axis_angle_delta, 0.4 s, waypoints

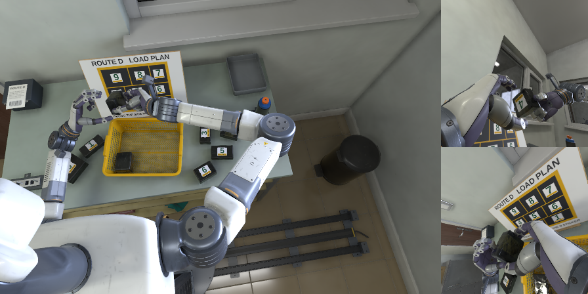R 548 12 262, 1 97 -26, 87 -13 -48, 61, tips 15 9 125, 24 84 125, 7 85 125, -10 43 56, -22 42 51. L 546 68 260, 11 -99 1, -49 -7 -87, 77, tips 15 -1 124, 23 -93 125, 6 -94 125, -10 -40 66, -22 -39 60. Base. Camera 46 -255 1052, 35 -6 -93, -15 -99 1

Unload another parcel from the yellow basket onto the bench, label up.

right position: 0.0 0.0 0.0; rotation: 0.57 -0.08 0.82 0.2; gripper: 4.6; thumb: 0.2 2.6 -0.3; index: -0.1 -1.4 -0.1; middle: 0.0 -1.5 -0.3; ring: 0.0 -0.1 0.0; little: 0.1 0.0 0.0
left position: 0.1 -0.5 0.1; rotation: 0.88 -0.33 -0.33 0.5; gripper: 7.6; thumb: 0.0 -0.2 0.0; index: 0.0 0.3 0.0; middle: 0.0 0.2 0.0; ring: 0.0 0.0 0.0; little: 0.0 0.0 0.0
base: 0.0 0.0 0.0
